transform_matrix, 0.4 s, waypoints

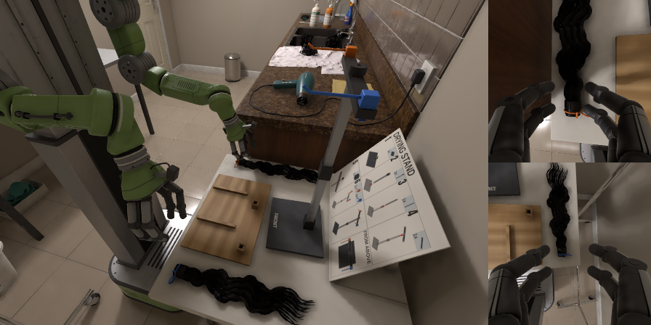R 331 -246 220, 35 -20 -92, -2 -98 21, 54, tips 18 -35 147, 18 35 147, -18 35 147, -18 -36 147. L 380 230 79, 35 14 -93, -1 -99 -15, 41, tips 19 29 147, 18 -29 147, -18 -29 147, -18 29 147. Base. Camera 575 -477 650, -21 73 -65, 96 28 0
right matrix: 0.937 -0.019 0.350 0.331 0.054 -0.979 -0.199 -0.246 0.346 0.205 -0.916 0.220; gripper: 0.054; thumb: 0.018 -0.035 0.147; index: 0.018 0.035 0.147; middle: -0.018 0.035 0.147; ring: -0.018 -0.036 0.147
left matrix: 0.935 -0.012 0.354 0.380 -0.065 -0.988 0.139 0.230 0.348 -0.153 -0.925 0.079; gripper: 0.041; thumb: 0.019 0.029 0.147; index: 0.018 -0.029 0.147; middle: -0.018 -0.029 0.147; ring: -0.018 0.029 0.147
base: 0.000 0.000 0.000

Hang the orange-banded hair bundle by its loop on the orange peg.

right index: 0.018 0.036 0.147; middle: -0.018 0.034 0.147; ring: -0.018 -0.035 0.147
left matrix: 0.935 -0.012 0.355 0.380 -0.067 -0.988 0.143 0.230 0.348 -0.157 -0.924 0.066; gripper: 0.042
